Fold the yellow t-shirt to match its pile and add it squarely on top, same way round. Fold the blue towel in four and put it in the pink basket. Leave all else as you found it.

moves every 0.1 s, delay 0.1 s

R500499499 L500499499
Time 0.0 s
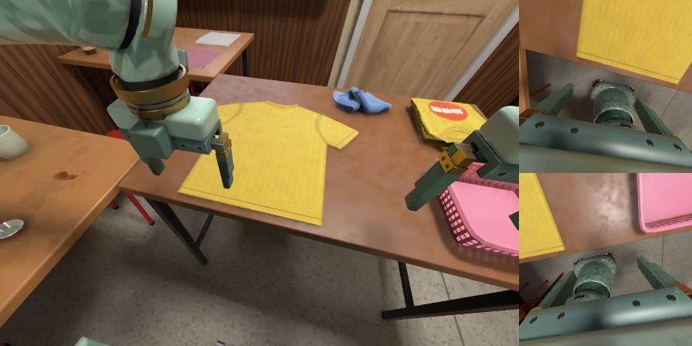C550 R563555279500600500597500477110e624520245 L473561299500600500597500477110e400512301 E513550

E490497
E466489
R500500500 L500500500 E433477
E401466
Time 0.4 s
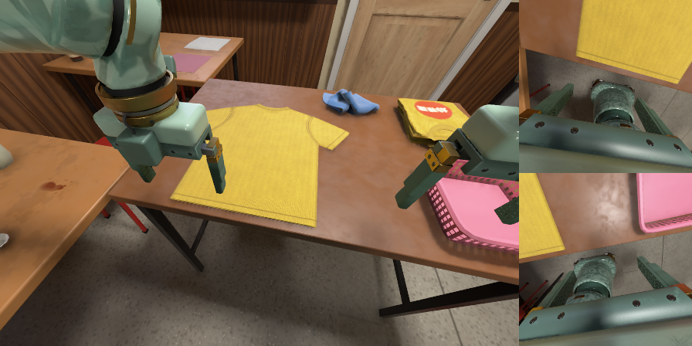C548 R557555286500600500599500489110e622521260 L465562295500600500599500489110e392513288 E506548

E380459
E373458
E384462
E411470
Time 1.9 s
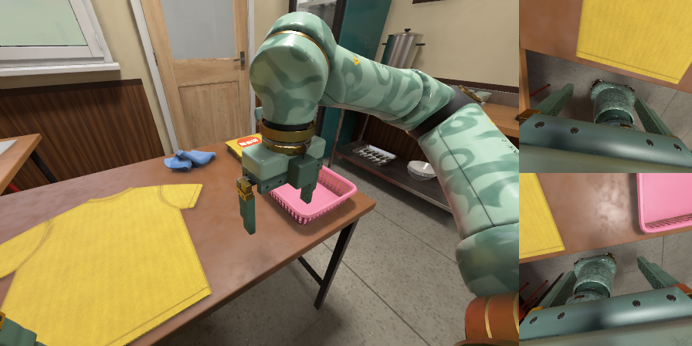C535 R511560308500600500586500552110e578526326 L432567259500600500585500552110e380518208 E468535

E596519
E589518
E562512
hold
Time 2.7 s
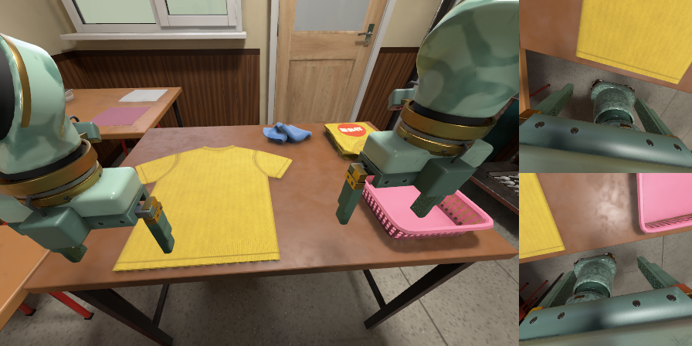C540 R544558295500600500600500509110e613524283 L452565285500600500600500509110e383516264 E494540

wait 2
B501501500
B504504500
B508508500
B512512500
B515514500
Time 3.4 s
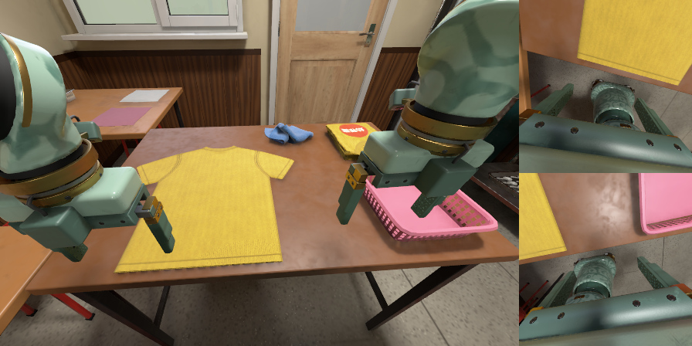C540 R544558295500600500600500509110e612524283 L452565285500600500600500509110e382516264 E494540

B517516500
B518518500
B519519500
B519520500
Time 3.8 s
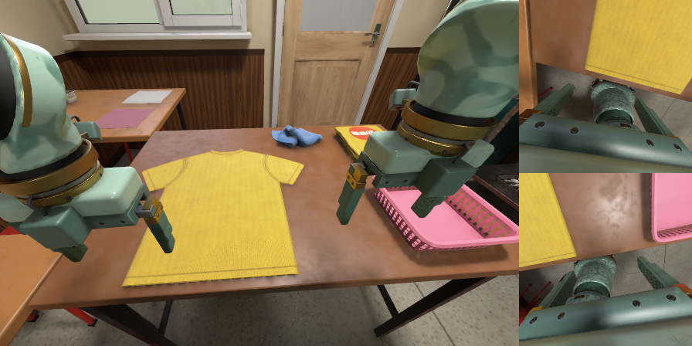C540 R544558295500600500600500509110e612524284 L452565285500600500600500509110e382516265 E494540

B519519500
B518517500
B517516500
B514514500
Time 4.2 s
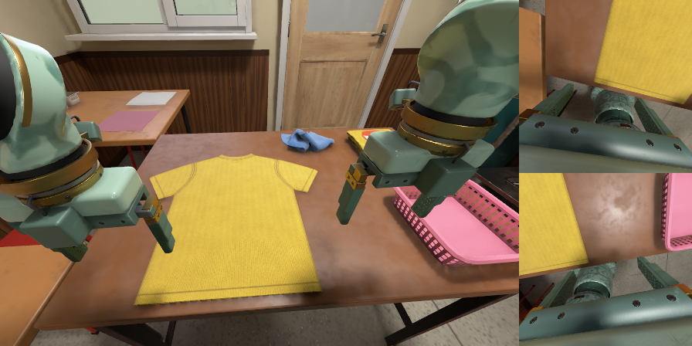C540 R544558295500600500600500509110e612524283 L452565285500600500600500509110e382516264 E494540

B511511500
B507508500
B504504500
hold
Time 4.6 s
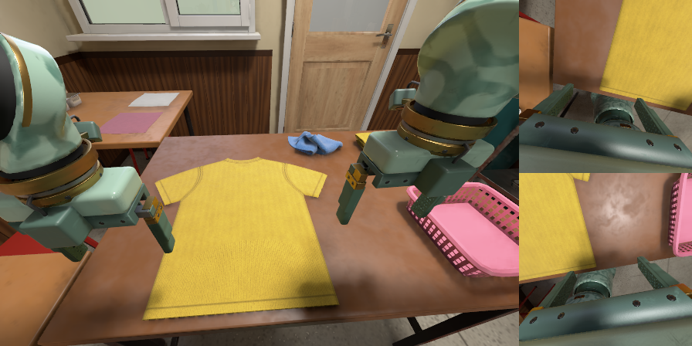C540 R545558295500600500600500509110e613524283 L452565285500600500600500509110e383516263 E494540

hold
hold
hold
hold
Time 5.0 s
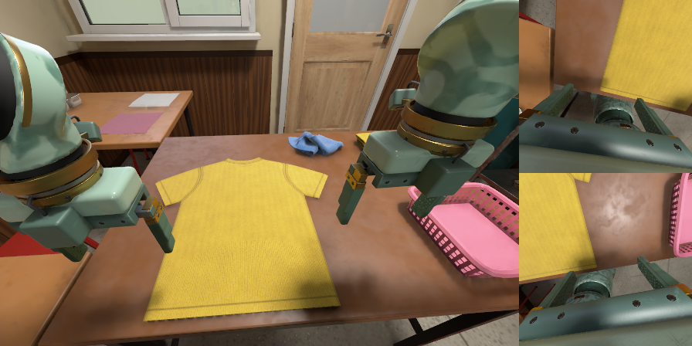C540 R544558295500600500600500509110e613524283 L452565285500600500600500509110e383516264 E494540

R499503511500502500494 L515501498500500500494
R498506522500503500487 L531502497500500500487
R498508529500504500500 L541504497
R497508532500505500491 L545505496500501500491
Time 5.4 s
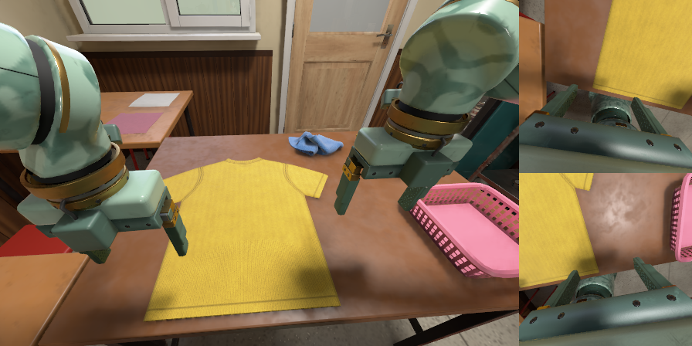C540 R544561304500600500600500505097e611524284 L464566284500600500600501509097e392513271 E494540

R496509534501505500500 L548505495
R497511536501506500489e495502506 L550506496501500499489e547496526
R497512537501506500500e488506511 L552507496501500499500e549499524
R496512537501506500489 L552508496500501499489e551500520
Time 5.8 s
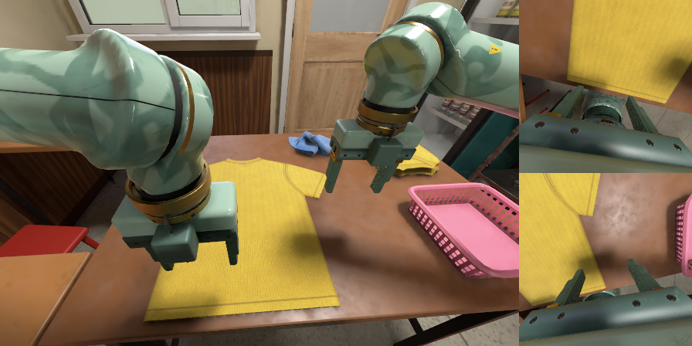C540 R542565319500600500600500496077e606526289 L486569282499600500600501508077e413510282 E494540

R496513536500507500500 L550509496e550501515
R497514535500507500489 L548510496501501499489e549504512
R497513532501507500500 L545510496e546507509
R497515529501508500488 L541511497500500499488
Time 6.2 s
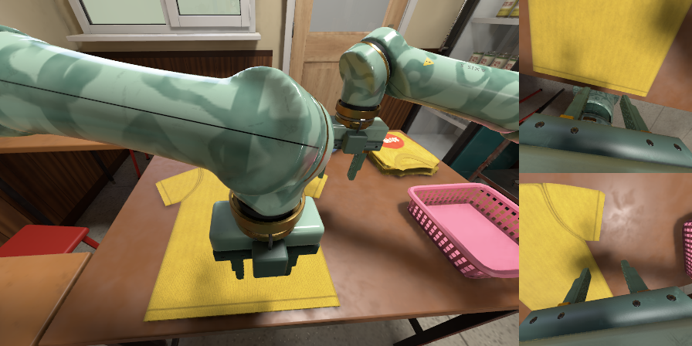C540 R541572335500600499599500486055e599529294 L506574281499600500600501507055e434511288 E494540

R497515527501508500500 L536511499500500499500
R497514523501508500490 L531511499500501499490
R497514519501507500500 L525512499
R497514516501506500500 L519512500501501499500
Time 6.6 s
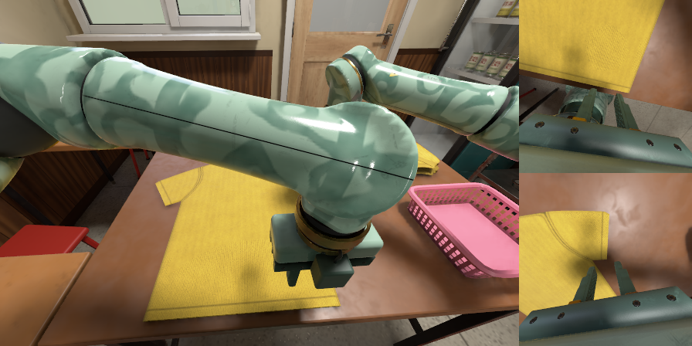C540 R540578345500600499597499475033e594532298 L520579280499600499600501506033e448514289 E494540

R498514513501505500500 L514512501
R499513510 L511512501
R499512508501501501500 L509512501
R499512507501501501500 L508512500
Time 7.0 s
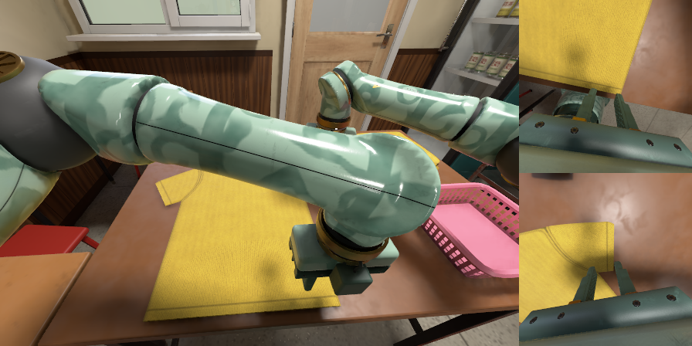C540 R539584350500600500595500470033e591535299 L525584280500600500600500505033e453518289 E494540

R499511505500501500500 L506511500
R499510503500501500500 L504510500
R500508502500501500500 L502509500
R500507501 L501508500e501509502
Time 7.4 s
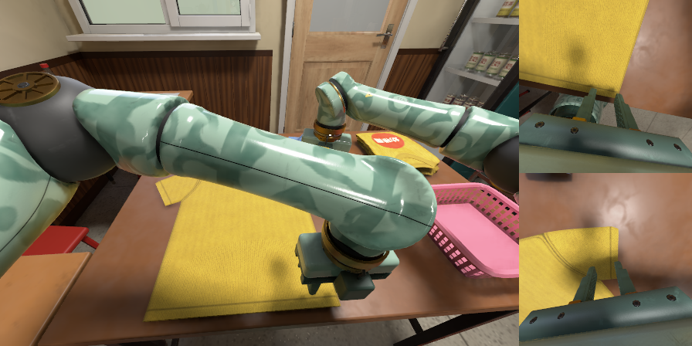C540 R539589352500600500595500469033e590538300 L527589280500600500600500506033e456521290 E494540

L501505499
L500501499
R500499499501501500500
hold
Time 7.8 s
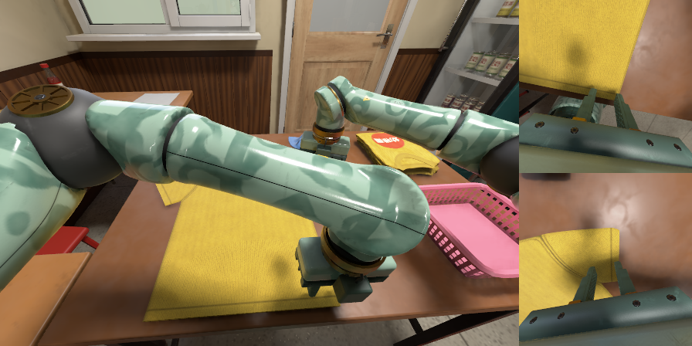C540 R539590352500600500595500468033e590539300 L528590280500600500600500506033e456523290 E494540

R500499499500500500500
R500499500 L500500500
R500502500 L500502500
R500504499 L500504499
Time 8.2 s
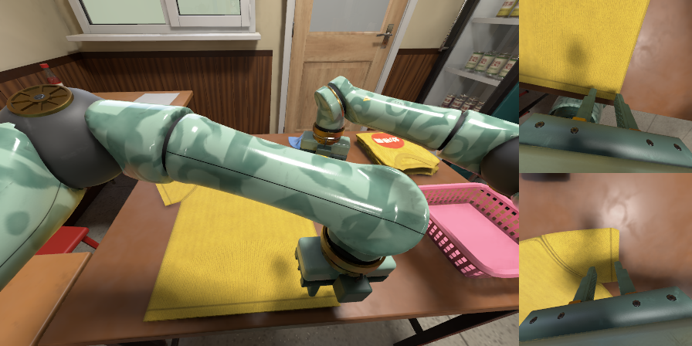C540 R539591352500600500595500468033e589539300 L528591281500600500600500506033e456524290 E494540

R500505499 L501505499
R500505499 L501505499
R500505499 L500505499
R499505499 L500505500
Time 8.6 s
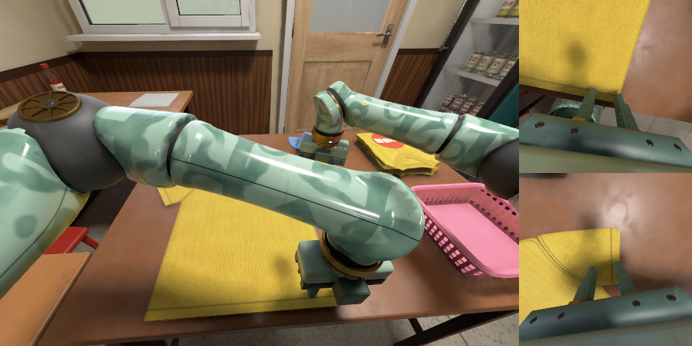C540 R539593352500600500595500468033e590540300 L528593280500600500600500506033e456525290 E494540

R499505499 L501505500
R500505500 L501505499
R500504500 L500505499
hold
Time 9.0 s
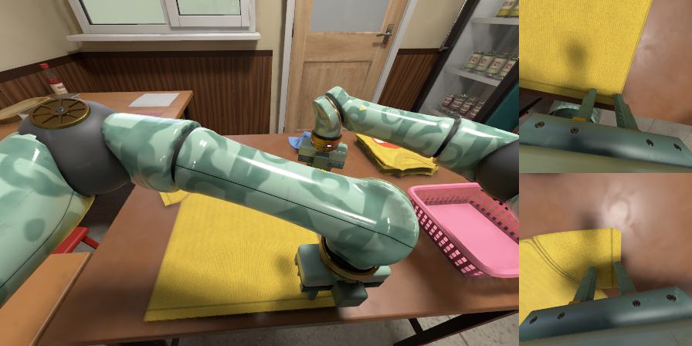C540 R539596352500600500595500468033e589542300 L528596280500600500600500506033e457527291 E494540

hold
R500499499
hold
hold
hold
R500499499
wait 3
R500500499 L500500499
R500501499500500500495 L500501499500500500495
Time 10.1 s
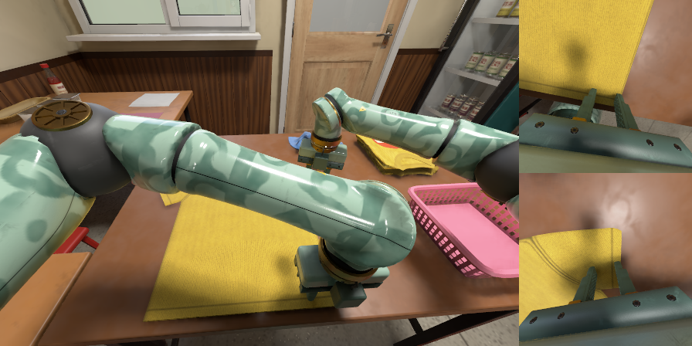C540 R539596352500600500595500468033e590542300 L528596281500600500600500506033e457527291 E494540

R500502499 L500502499
R500503500500500500495 L500502500500500500494
R500503500 L500502500
R500503499500500500495 L500502500500500500495
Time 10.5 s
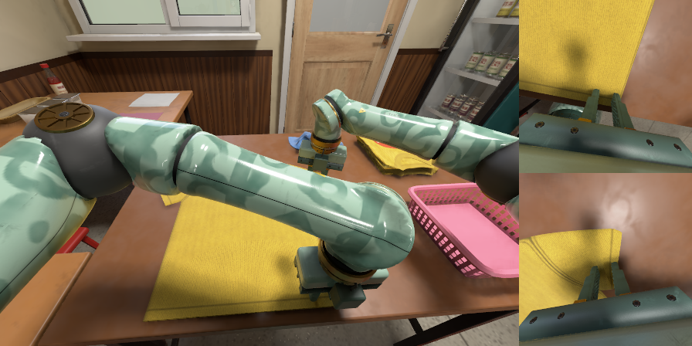C540 R539597352500600500595500468023e589542300 L528597281500600500600500506024e457527291 E494540

L500503500
R500503499500500500495 L500503500500500500495
hold
R500503500500500500496 L500502500500500500495
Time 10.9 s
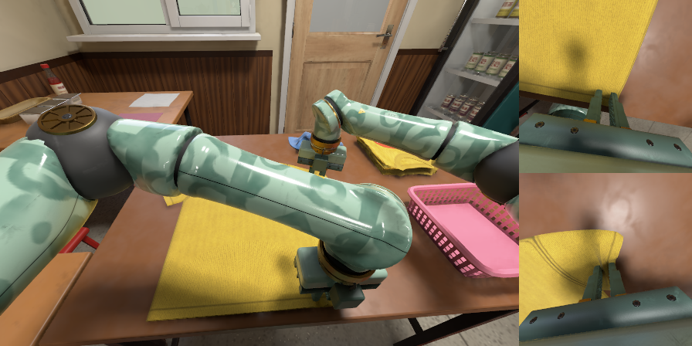C540 R539597352500600500595500468014e590542300 L528597281500600500600500506014e457528291 E494540

hold
R500503500500500500497 L500502500500500500497
hold
L500502500500500500495
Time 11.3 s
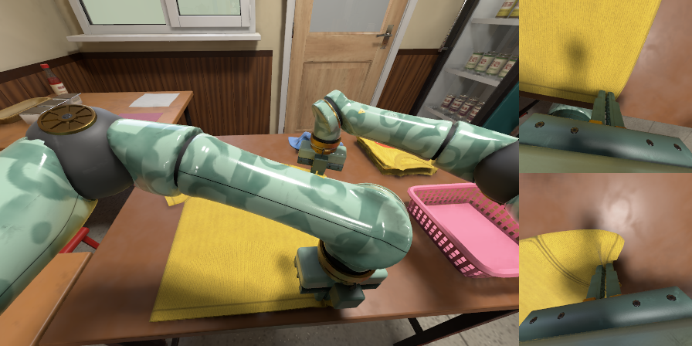C540 R539597352500600500595500468005e590542300 L528597281500600500600500506004e457528291 E494540

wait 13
L500503500
hold
L500502500
hold
hold
hold
hold
hold
hold
hold
hold
hold
hold
hold
L500503500
hold
L500502500
hold
hold
hold
hold
hold
hold
hold
L500503500
hold
L500502500
hold
hold
hold
hold
hold
hold
L500503500
hold
L500502500
hold
hold
hold
hold
R500499499500499499500 L500501499500500499500
R500494499500497498500 L500499499500500497500
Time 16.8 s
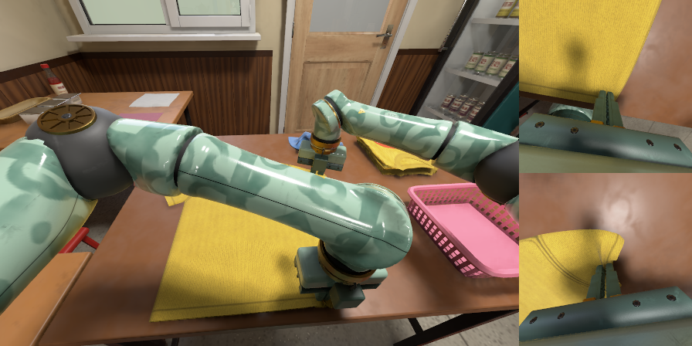C540 R539597352501600500595500468005e589542300 L528597281501600500600499505002e456528291 E494540

R498489500501496497495 L499497499500500496500
R496485500502496497500 L499496499500500496500
R495484499502495497500 L498495499500500496500
R494484499501495496500 L498494499500500495500
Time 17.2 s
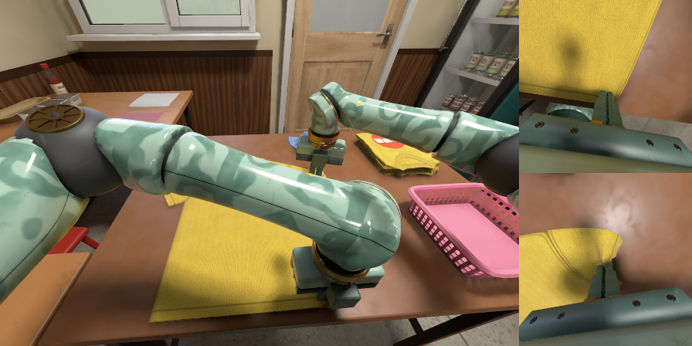C540 R538591352505600503597496475003e588538301 L528596280507600500600493505002e452528292 E494540

R491484499501495496500 L497494499501500495500
R489483499501494496500 L496494499501500495500
R487483498502494495500 L496494499500500494500
R484484498502493495500 L495494499500500494500
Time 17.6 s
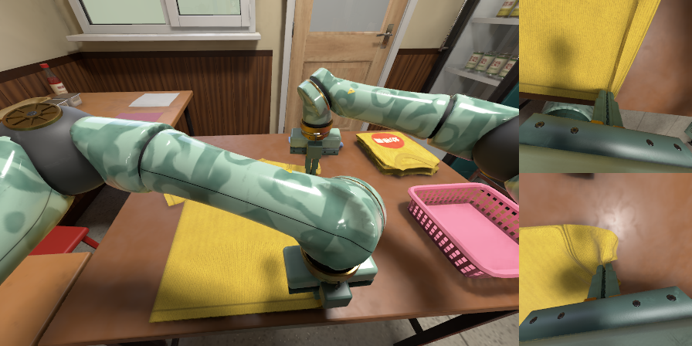C540 R533584352511599505598490483003e582531302 L526593280515599501599485505002e446528293 E494540

R481486498502493495500 L494495498500500494500
R479486498502493495500 L494495498500500494500
R476488498502493495500 L493495498500500494500
R475490499502493495500 L492496499500500493500
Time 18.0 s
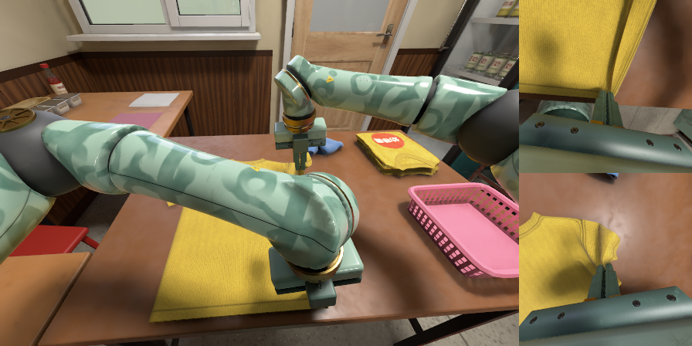C540 R524578351518598510598483493003e573526303 L523591280524597501597476506002e438530293 E494540

R474493498502493495500 L492497499500500493500
R473495498502493495500 L492497498500500493500
R473498498502493495500 L492498498501500494500
R473500498503492495500 L492499498501500494500
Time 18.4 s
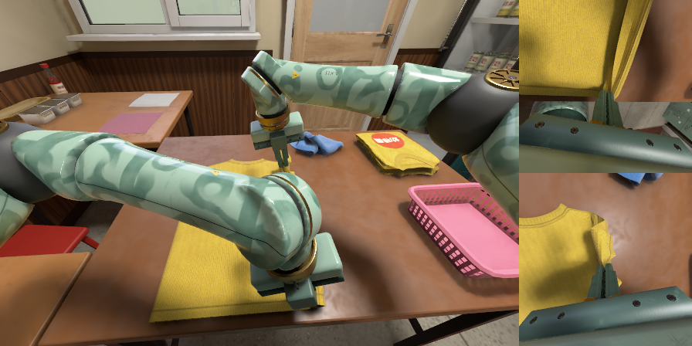C540 R512576351525596514597475502003e560523304 L520590280534594502594466505002e429533293 E494540

R473503498503492495500e471503500 L492500499500500493500
R475505498502493495500e471505499 L492501499500500493500
R476508498502493495500e473505498 L493502499500500494500
R478509497502493495500 L494502498500500494500
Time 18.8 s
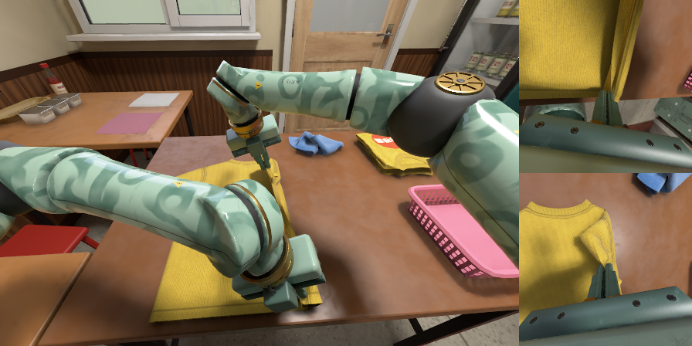C540 R501578350530593521594467512003e548524303 L516590280543590502590457505002e421539291 E494540

R481512498502493495500 L494503498501500494500
R483512499502494495500e478502494 L495502498501500494500
R486513498502494496500 L496503499500500494500
R488513498502494496500 L496503499500500494500
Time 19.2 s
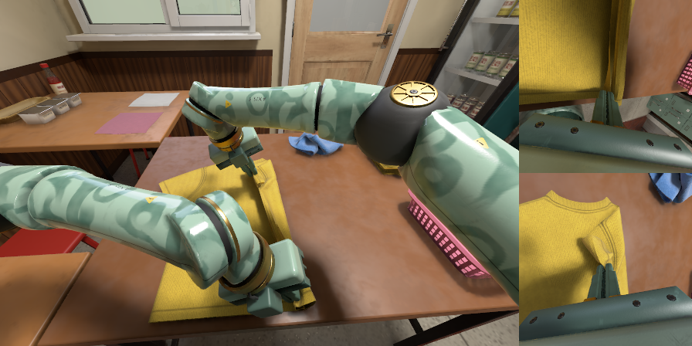C540 R493584349535590526589460520003e538526301 L514592280551586503586449505002e414545289 E494540

R491514499502494496500 L497504499500500495500
R492513499502494496500 L498503499500500495500
R495513499502495497500 L499503499501500495500
R497512500501496497500 L499503499500500496500
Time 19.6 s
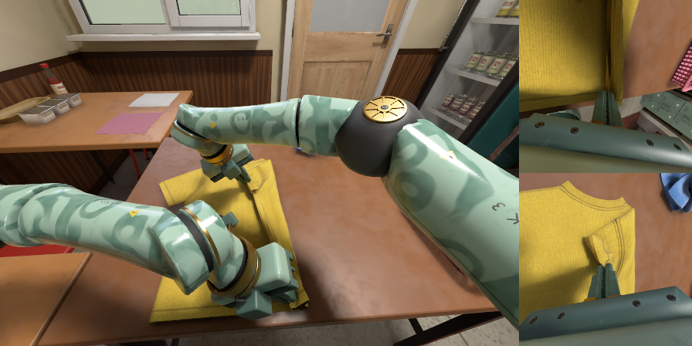C540 R490590349537587532585454526003e534530300 L513593280558582504581442505002e409551287 E494540

R498510499501496497500 L500503500500500496500
R499509499501496497500 L500502499
L500501499500500498500
hold
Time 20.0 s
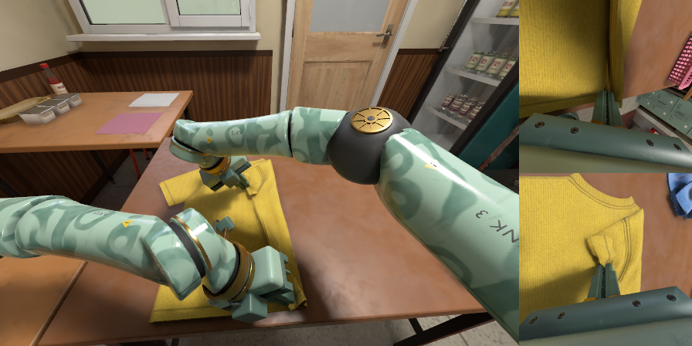C540 R489594349539585534582450529003e532532300 L513595280561579503579439505002e406554285 E494540

hold
R500500499
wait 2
R500499500 L500499499
hold
L501499499
hold
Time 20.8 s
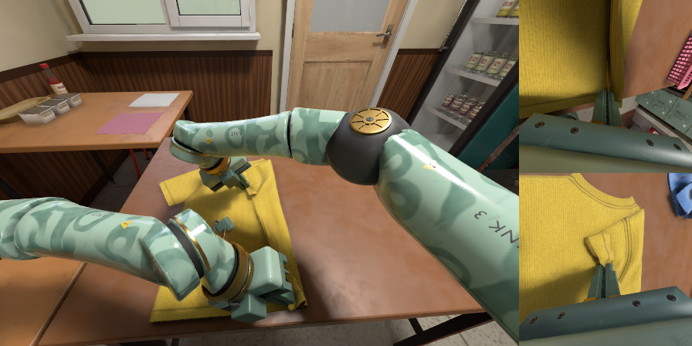C540 R489594349539585534582451529003e532532300 L513595279561579503579439505002e406554285 E494540

hold
hold
R500500499500500500512 L500499499500500500514
hold
hold
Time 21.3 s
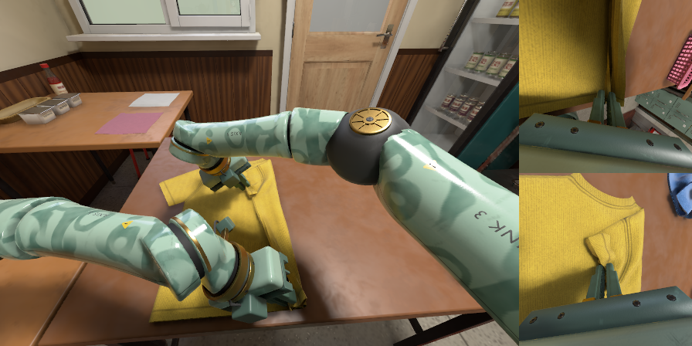C540 R489594349539585534582451529015e532532300 L513594279561579503579439505016e406554285 E494540

L500500500
R500500500500500500507 L499500500500500500507
R499499500 L498500499
R496501499 L495500499
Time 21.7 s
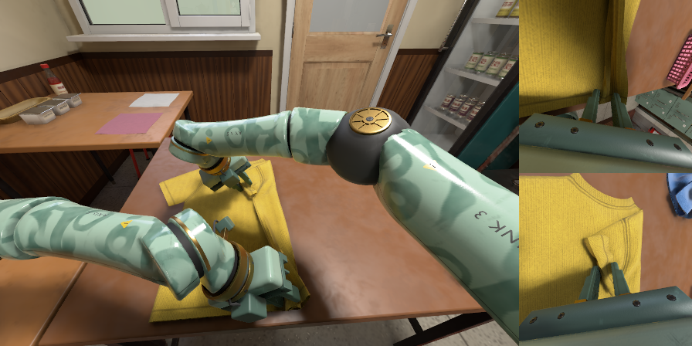C540 R489594349539585534582451529022e531532300 L512594280561579503579439505022e406554285 E494540

R494499497 L492499499
R492498495500500500506 L489497499500500500505
R490496495 L487496499
R489494494500500500506 L485494498500500500506
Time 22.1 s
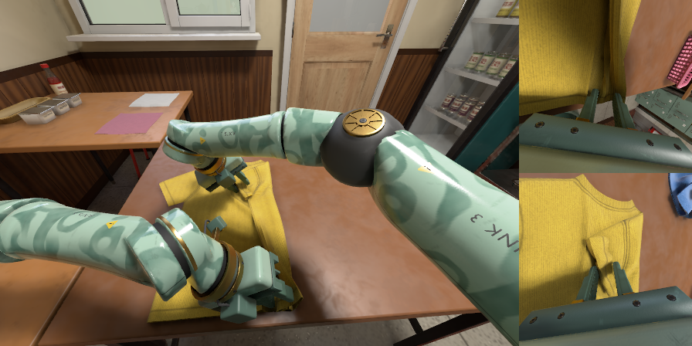C540 R486593348539585534582451529027e528531299 L508593279561579503579439505027e401553282 E494540

R490490493 L484492498
R492487491 L483490498
R493485490 L482488498
R495484489 L481486498e481492487
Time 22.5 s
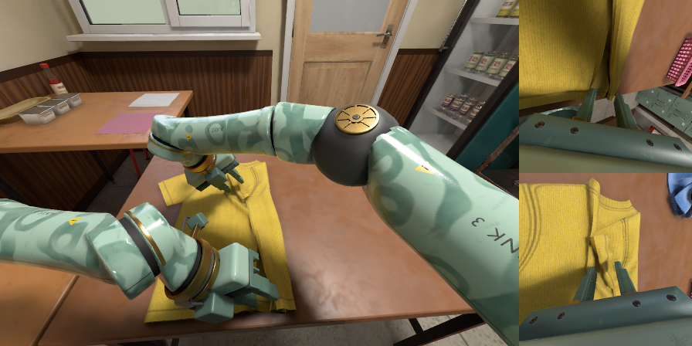C540 R482588344539585534582451529033e526528297 L500589279561579504579438505033e393550278 E494540

R497483488 L481484498
R499486491 L486488499
L493494499
R501498499
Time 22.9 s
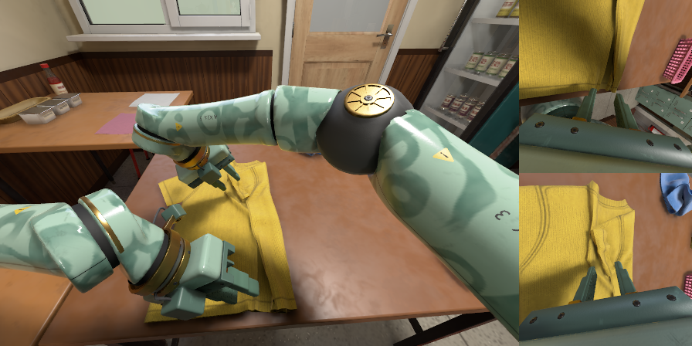C540 R481583341539585534582451529033e526524296 L494584278561579504579438505033e387547274 E494540

hold
hold
R505497496499501501500 L491497499500499502500
R509495494498501503500 L480495498500499504500
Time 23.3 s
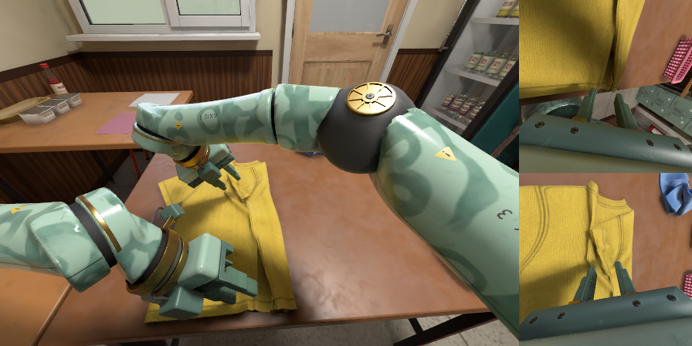C540 R482582340539586533582451529033e528523297 L492584278561580504579439506033e386546273 E494540

R511493491498501504500 L474494498500499505500
R512492490498501504497 L472495499499498506497
R512492489497502504500 L470494501499497507500
R512493487496502504500e521497506 L469494501499497507500
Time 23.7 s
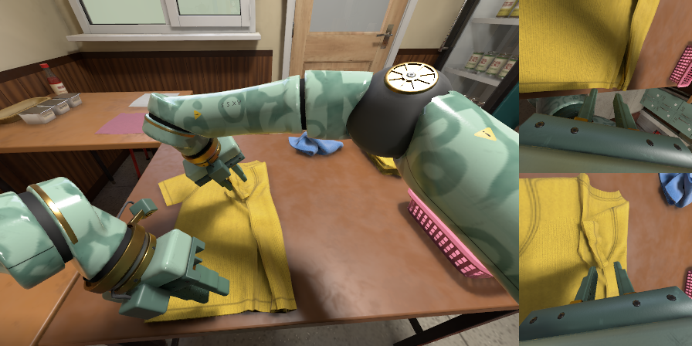C540 R487580336534589530586458529030e537520299 L480582278553584505584446508030e379540264 E494540

R512493485496502504500e522499506 L468494502499498507500
R511493484496502504500 L467494504499498508500
R510493483496502505500 L468494506499497508500
R509493481496503505497 L468495507499497509497
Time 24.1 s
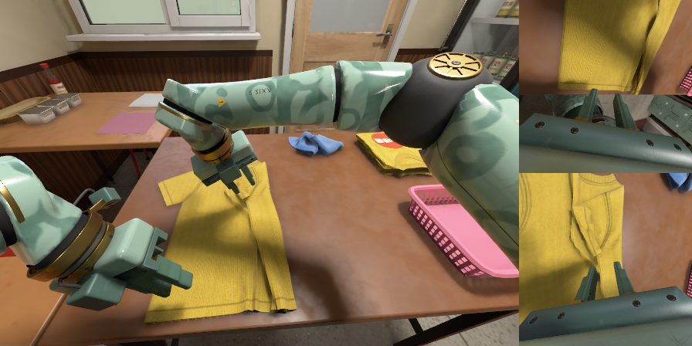C540 R492577330528593524589465529030e547519302 L466579280544590505589456512030e372536255 E494540

R507495480495503505500 L470496509499497509500
R505496479495503506500 L473497511499497509500
R503498477495503506500 L477498514499496509500
R502500474496503505500 L480499516498495509500
